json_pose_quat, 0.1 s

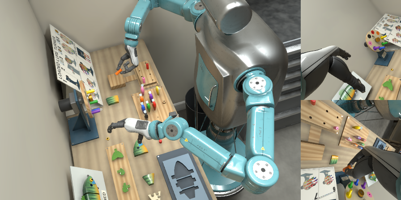R 469 -230 179, 80 0 -60, -44 67 -60, 2, tips 15 35 124, 16 59 125, 7 45 62. L 535 186 264, 45 -25 -86, -74 43 -51, 96, tips 15 12 123, 21 -106 124, 4 -106 125. Base. Camera 550 783 1182, -13 -61 -78, -95 29 -8
{"right": {"position": [0.469, -0.230, 0.179], "rotation": [0.407, -0.363, 0.818, -0.183], "gripper": 0.002, "thumb": [0.015, 0.035, 0.124], "index": [0.016, 0.059, 0.125], "middle": [0.007, 0.045, 0.062]}, "left": {"position": [0.535, 0.186, 0.264], "rotation": [0.139, -0.480, 0.836, -0.228], "gripper": 0.096, "thumb": [0.015, 0.012, 0.123], "index": [0.021, -0.106, 0.124], "middle": [0.004, -0.106, 0.125]}, "base": [0.000, 0.000, 0.000]}

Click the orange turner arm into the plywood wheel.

{"right": {"position": [0.506, -0.198, 0.198], "rotation": [0.508, -0.330, 0.765, -0.220], "gripper": 0.000, "thumb": [0.017, 0.048, 0.120], "index": [0.018, 0.046, 0.120]}}
